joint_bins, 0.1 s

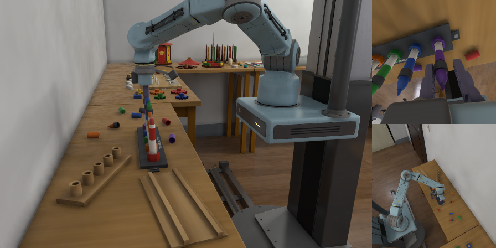R joints -52 64 -74 107 -89 -82 161, 550 71 117, -1 0 -100, -7 -100 1, 30. Torso joints 493. Base. Camera 596 1098 361, -16 -94 -30, -99 17 0

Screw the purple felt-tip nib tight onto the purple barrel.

127 128 127 128 129 127 114 106 128 128 128 128
